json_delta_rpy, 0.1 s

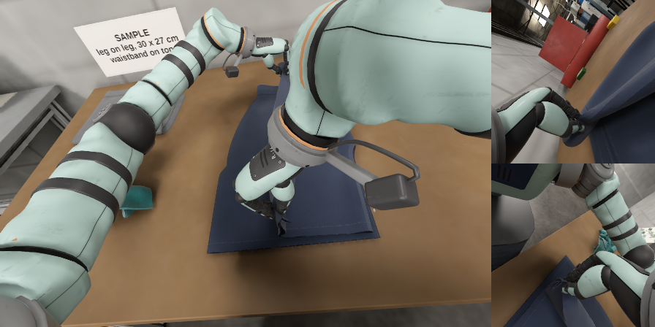R 385 103 906, 11 -12 -99, -44 88 -15, 0, tips 13 30 105, 18 42 106, 4 44 106. L 788 216 876, 34 -24 -91, -43 82 -38, 0, tips 12 -28 105, 18 -40 105, 3 -41 105. Base. Head 26 32. Camera 257 40 1177, 53 37 -76, 41 -90 -15

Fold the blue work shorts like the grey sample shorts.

{"right": {"position": {"x": -2.2, "y": 5.3, "z": -5.6}, "rotation": {"roll": -0.5, "pitch": 0.4, "yaw": 0.0}}, "left": {"position": {"x": -1.2, "y": 3.2, "z": -3.1}, "rotation": {"roll": -1.1, "pitch": 0.2, "yaw": -0.5}}}
